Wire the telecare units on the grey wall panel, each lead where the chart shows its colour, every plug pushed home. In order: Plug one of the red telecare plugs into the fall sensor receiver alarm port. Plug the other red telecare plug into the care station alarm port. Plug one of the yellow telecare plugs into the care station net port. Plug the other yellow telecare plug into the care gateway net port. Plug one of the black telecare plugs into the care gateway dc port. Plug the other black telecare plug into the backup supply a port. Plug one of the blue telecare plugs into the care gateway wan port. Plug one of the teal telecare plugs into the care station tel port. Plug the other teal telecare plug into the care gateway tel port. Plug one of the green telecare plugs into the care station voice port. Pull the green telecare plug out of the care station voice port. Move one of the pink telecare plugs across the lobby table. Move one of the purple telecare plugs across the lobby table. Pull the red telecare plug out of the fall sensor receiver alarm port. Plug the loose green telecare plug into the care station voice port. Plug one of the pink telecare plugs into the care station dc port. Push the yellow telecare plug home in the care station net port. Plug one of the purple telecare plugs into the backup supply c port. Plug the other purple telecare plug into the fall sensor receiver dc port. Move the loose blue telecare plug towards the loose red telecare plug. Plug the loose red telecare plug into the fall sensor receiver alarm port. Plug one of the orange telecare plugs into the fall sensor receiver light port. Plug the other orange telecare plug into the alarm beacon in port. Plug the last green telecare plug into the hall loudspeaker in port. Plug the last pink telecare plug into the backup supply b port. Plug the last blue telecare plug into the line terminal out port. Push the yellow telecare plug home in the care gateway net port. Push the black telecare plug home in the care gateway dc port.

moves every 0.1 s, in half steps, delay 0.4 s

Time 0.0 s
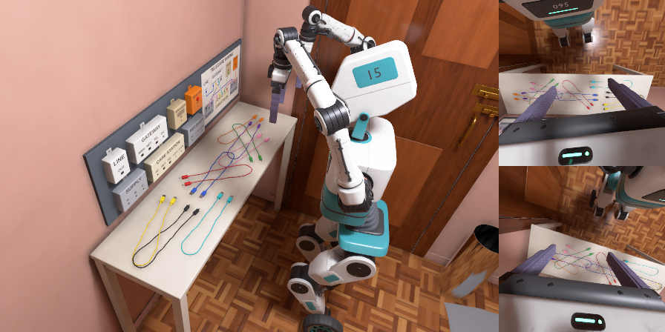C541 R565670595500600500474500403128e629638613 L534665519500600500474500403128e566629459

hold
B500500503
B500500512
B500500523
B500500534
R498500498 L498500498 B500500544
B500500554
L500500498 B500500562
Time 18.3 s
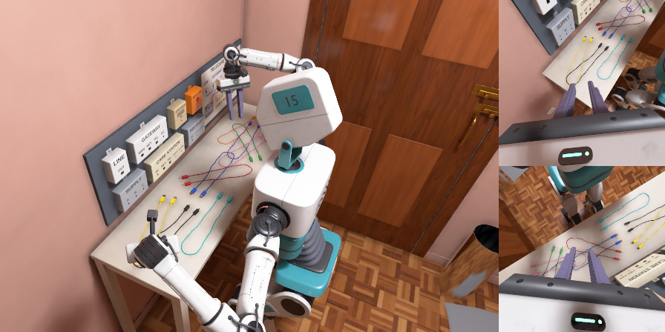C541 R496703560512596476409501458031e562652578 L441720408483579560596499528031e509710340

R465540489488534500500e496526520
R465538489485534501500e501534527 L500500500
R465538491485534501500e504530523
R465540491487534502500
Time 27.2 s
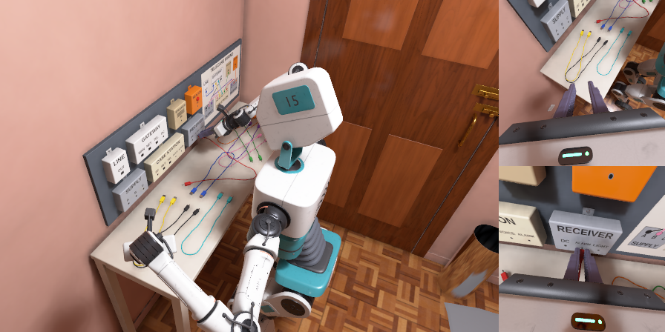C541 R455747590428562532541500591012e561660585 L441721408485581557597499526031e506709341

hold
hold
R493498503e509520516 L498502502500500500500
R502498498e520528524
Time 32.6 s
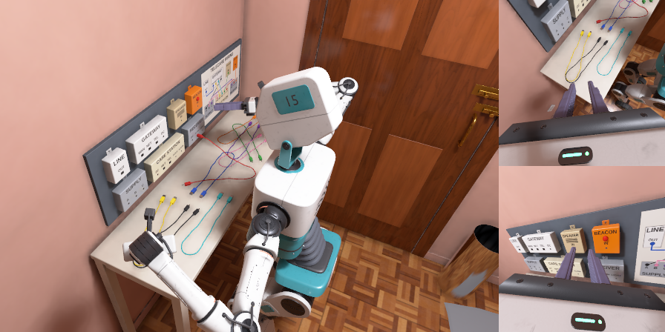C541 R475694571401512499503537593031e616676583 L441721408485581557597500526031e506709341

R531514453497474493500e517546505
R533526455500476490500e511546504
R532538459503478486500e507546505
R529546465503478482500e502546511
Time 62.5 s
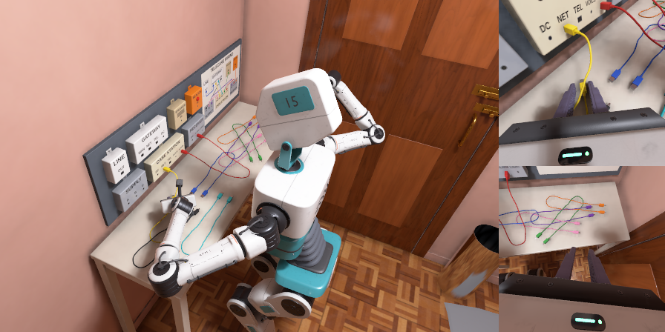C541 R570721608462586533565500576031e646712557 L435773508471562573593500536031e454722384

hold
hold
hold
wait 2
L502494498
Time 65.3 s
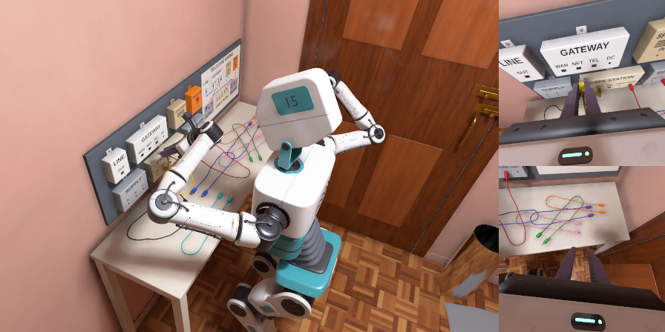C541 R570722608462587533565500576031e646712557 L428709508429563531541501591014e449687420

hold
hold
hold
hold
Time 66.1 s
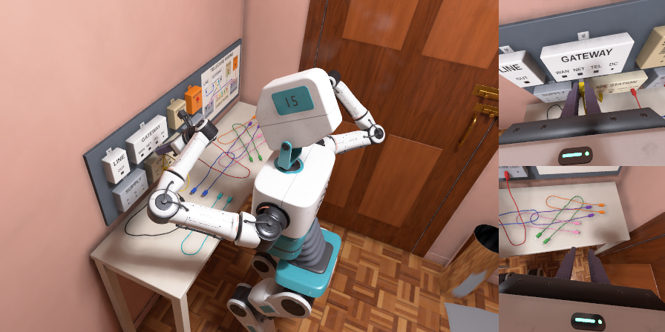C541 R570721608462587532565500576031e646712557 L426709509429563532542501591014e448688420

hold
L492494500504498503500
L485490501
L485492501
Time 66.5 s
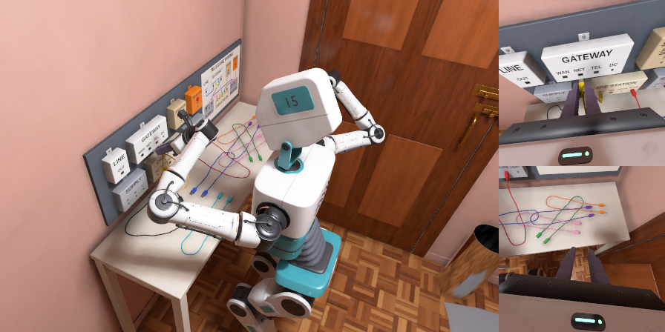C541 R570721608462587532565500576031e646712557 L426709509429562532542501591014e448687420

L487494502502498502500
L489494504
L489492504
L489492502
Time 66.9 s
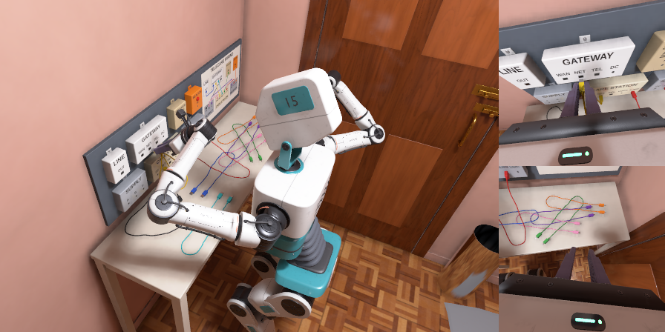C541 R570722608462587532565500576031e646712557 L423708510428562532541500591014e448688420

L492492500
hold
L494492499
hold
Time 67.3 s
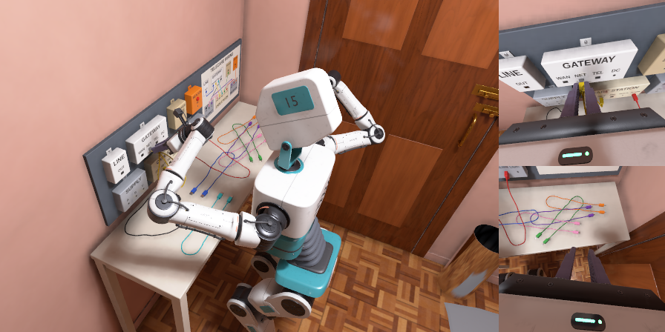C541 R570721608462587532565500576031e646712557 L422708511428562532541500591014e448688420

hold
hold
hold
L489492502
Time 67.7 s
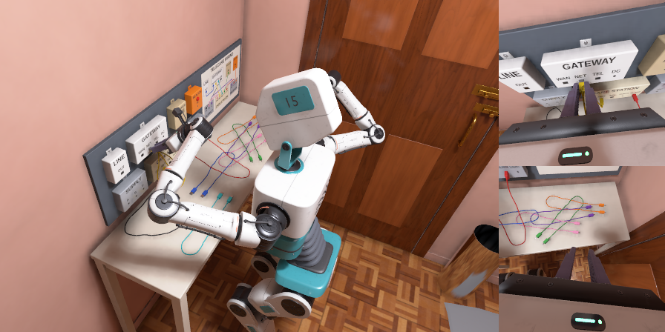C541 R570721608462587532565500576031e646712557 L421708511429562532541500591014e448688420

L483492505
L477494506
L472494507
L472494507
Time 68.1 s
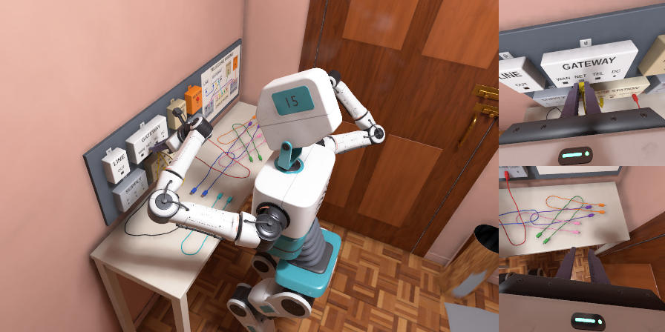C541 R570721608462586532565500576031e646712557 L421708511429562532541500591014e448688421

L472494507505498507500
hold
hold
L475496505
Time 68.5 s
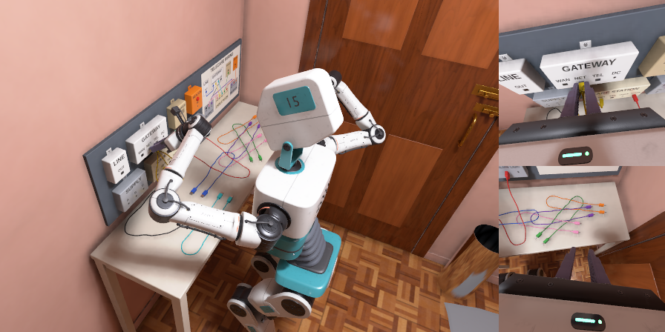C541 R571721608462586533565500576031e646712557 L420708512430564532541500591014e448688421

hold
hold
hold
hold
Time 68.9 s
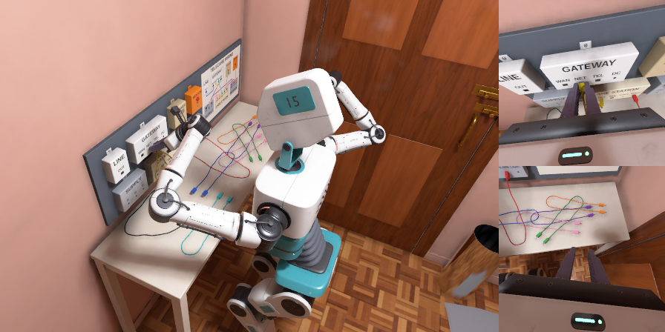C541 R571721608462586533565500576031e646712557 L420708512429563532541500591014e448688421

hold
hold
hold
L477494506
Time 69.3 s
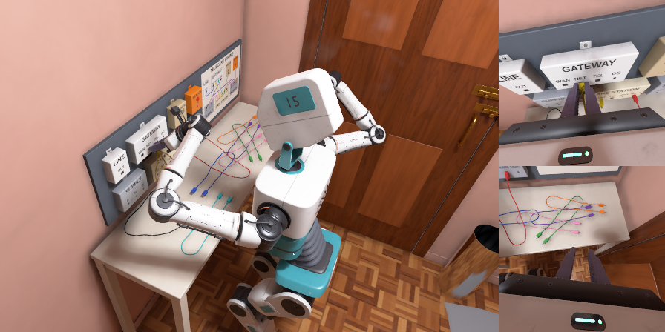C541 R571721608462586533565500576031e646712557 L420708512429563532541500591014e448688421

L483492503
L492490500506498511500
L494490501507498516500
L494492501509500516500
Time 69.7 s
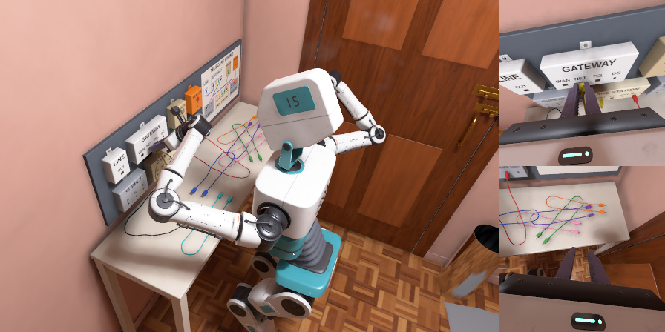C541 R571721608462586533565500576031e646712557 L420708512429563532541500591014e448688421

L494492501509500516500
L494492501509500516500
L494492501509500516500
L494494501507498516500
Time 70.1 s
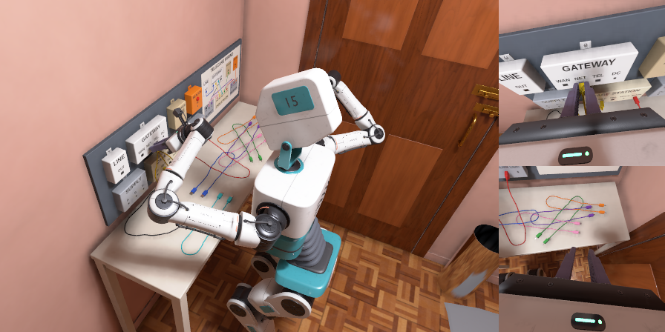C541 R570721608462586532565500576031e645712557 L420708512426559533540500591014e448688421

L494492501506498511500
hold
L494492501503500505500
hold
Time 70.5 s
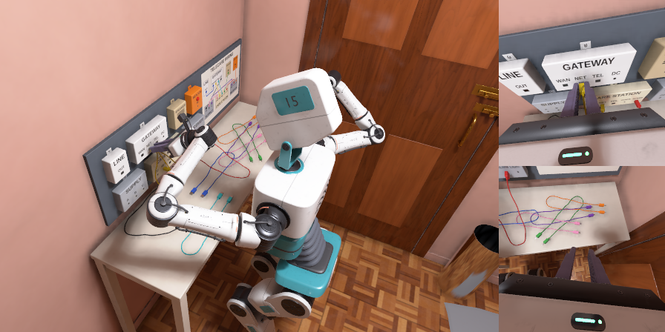C541 R570721608462586532565500576031e646712557 L420708512420549535541500591014e448690419

hold
L492492500
L489492502
L483492505
L474492507
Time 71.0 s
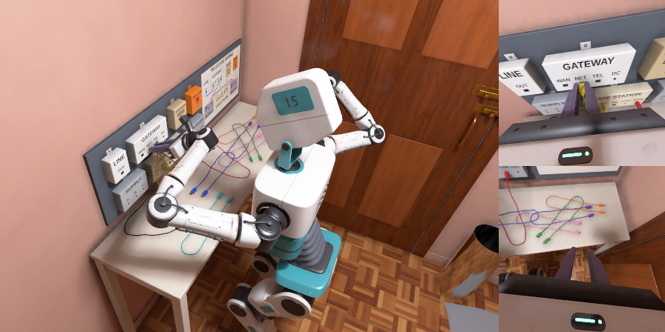C541 R570721608462586533565500576031e646712557 L420708512420548536541500591014e448690419

L476494508
hold
hold
R498500502 L483498505504500509500
L487500504508500514500
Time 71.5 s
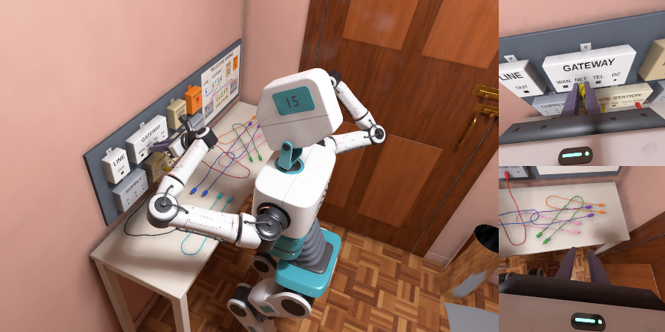C541 R571721608462586533565500576031e646712557 L419707512420548536541500591014e448691419

L487502504507498516500
L489504502506498513500
L491504502506500511500
L491506502506500511500
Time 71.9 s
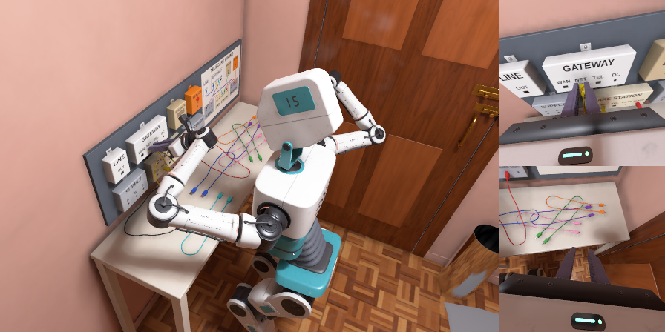C541 R571721608462586533565500576031e646712557 L419707512419546536541500591014e447691418

L491504502502500502500
L491502502497500493500
L491502502
L491502502
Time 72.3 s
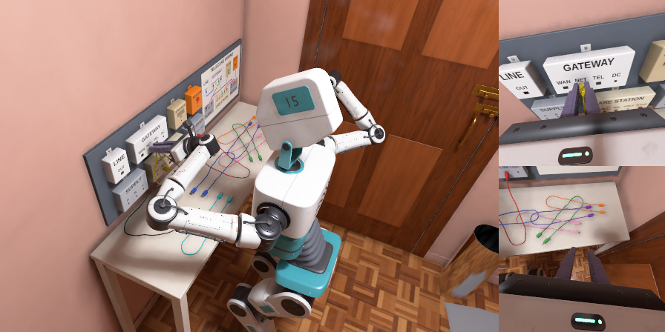C541 R570721608462586533565500576031e646712557 L419708512415537538541499591014e447693418

hold
hold
L489502504
L487502504
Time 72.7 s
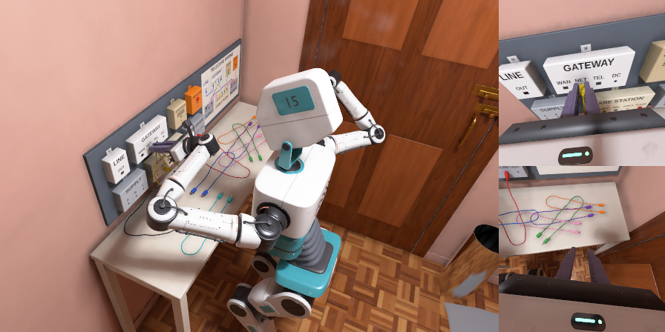C541 R570721608462586533565500576031e646712557 L419708512416539538541499591014e447693418

L485502505
L482502507
L480502506
hold
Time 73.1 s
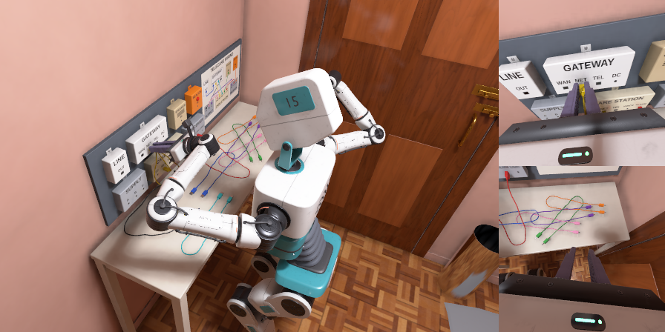C541 R571721608462586533565500576031e646712557 L419708512416539538541500591014e447692418

hold
L492496500e501496496
L503492496e503490496
L505490497
hold
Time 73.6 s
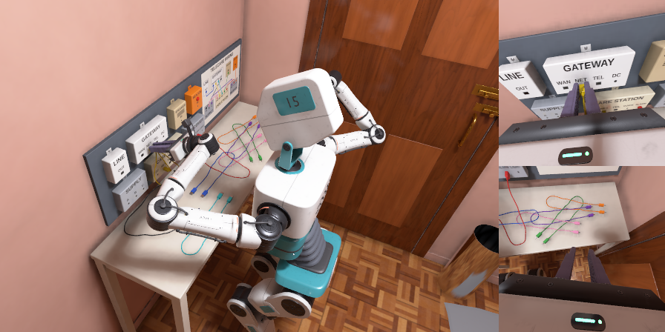C541 R571721608462586533565500576031e646712557 L419708512417540538541500591014e447692418

hold
hold
L500494498502498502517
L498492498
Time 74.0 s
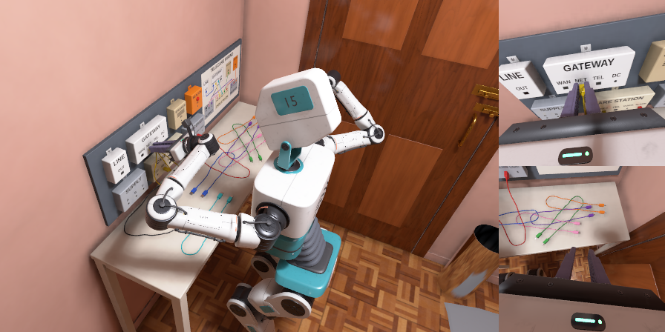C541 R570721608462587532565500576031e645712557 L419708512417540538541500591014e447691418

hold
hold
L500506502
hold
hold
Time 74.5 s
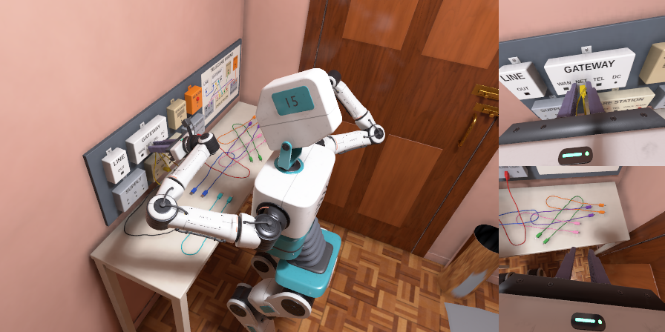C541 R570721608462586532565500576031e645712557 L419706512416539537540499592031e447691417

hold
hold
hold
L511496494
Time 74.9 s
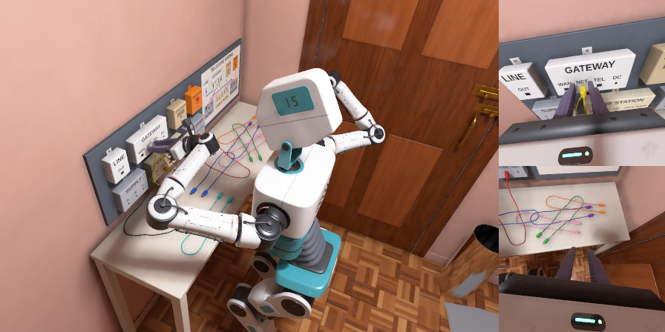C541 R570721608462586533565500576031e645712557 L418706512416539537540499592031e447691418

L527490489498502500500
L540484481498504500500
L552482475498510500500
L555488470497520495500
L551496469495528493500
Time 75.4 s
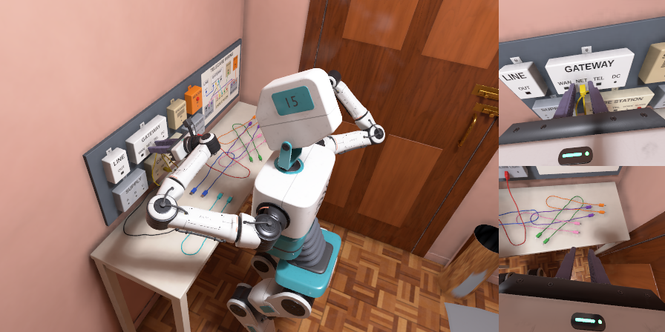C541 R570721608462586533565500576031e646712557 L421705511416539538541500591031e448690417

L546500470495534493500
L546504472495536493500e512516413
L544512474493536493500e516520414
L537524475493536493500e522530417
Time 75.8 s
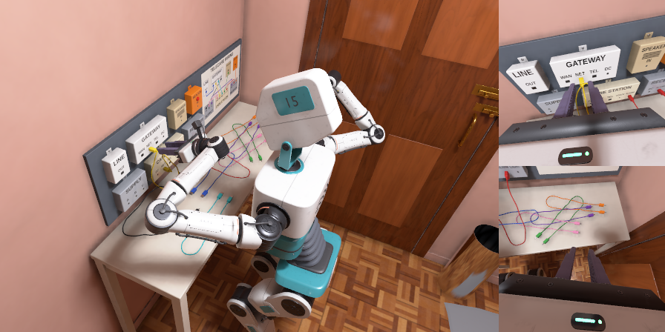C541 R570721608462587532565500576031e645712557 L432703505422541546551500586031e448689412

L526548479493536493500e526544415
L519570483495534495500
L512586488495532495500
L508596489493532495500
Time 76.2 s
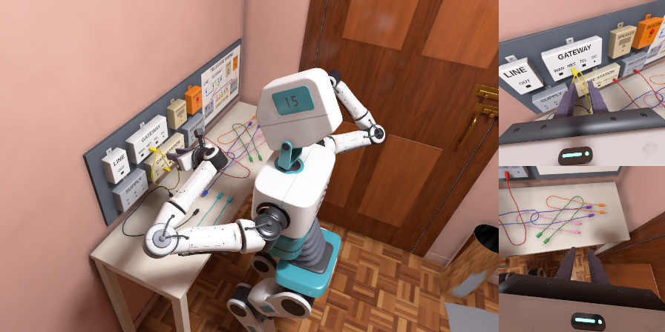C541 R570721608462586532565500576031e646712557 L442706498441548565574501567031e452695389

L506600489493532497500
L504598489493532497500
L494590497493532497500
L478578506493532497500e505516493
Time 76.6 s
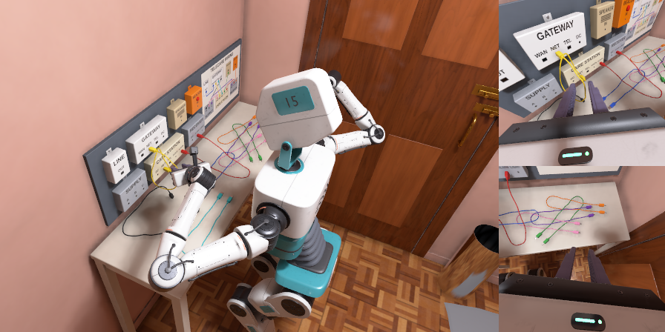C541 R570721608462586532565500576031e646712557 L445721496458552574587500549031e457704376

L456562518492530499500e484510519
Re500496498 L440544525494528501500
L444528526494524501500
L458520518496518501500
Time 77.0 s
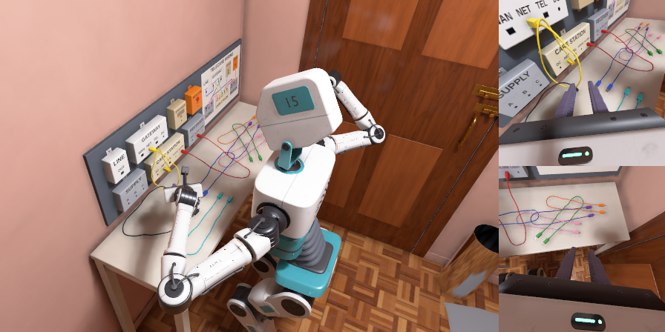C541 R570721608462586532565500576031e646712557 L444744495481558579597499523031e464713367

L478510510498510500500
L493502503
hold
hold
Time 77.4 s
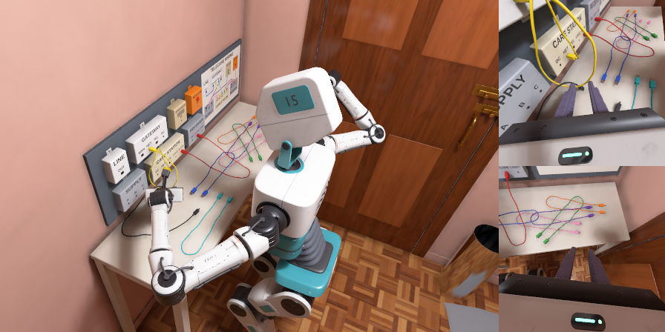C541 R570721608462586533565500576031e646711557 L432751500496561579600500505031e458715375

hold
L499508494500500502504
L500520490
L498538498500502502500
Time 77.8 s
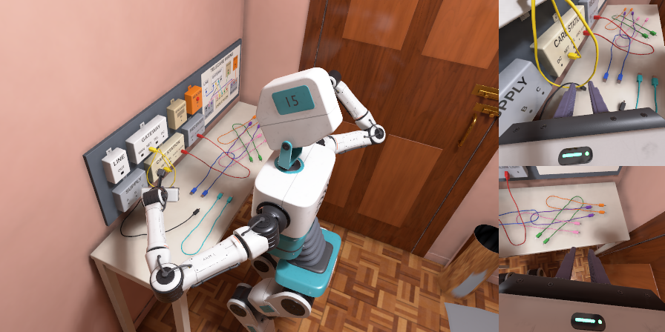C541 R570721608462586533565500576031e646711557 L431751500497562579600499504031e457715376

L498548510500506500500
L497544514500506500500
L498534512500504500500
L500518508
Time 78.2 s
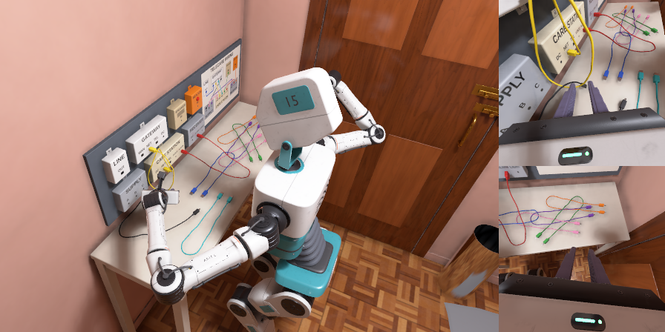C541 R570721608462586533565500576031e646711557 L431756499497562579600501503031e458717375

hold
hold
hold
hold
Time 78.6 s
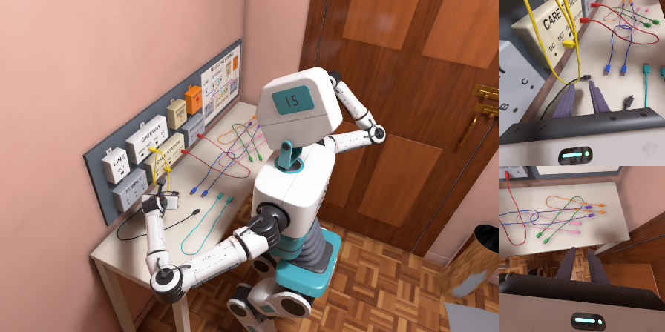C541 R570721608462586533565500576031e646711557 L431763502500562579600500500035e457720378

hold
L502508500504502499500
L504514503508504500500
L504520511510508500500
L504522521513510498500
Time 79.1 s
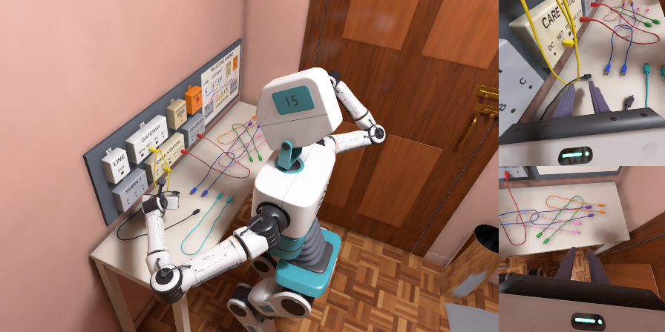C541 R570721608462586533565500576031e646711557 L431763502500562579600501500035e457720378

L504520523509510498500
L504514521504506499500
hold
L499502504500502500500
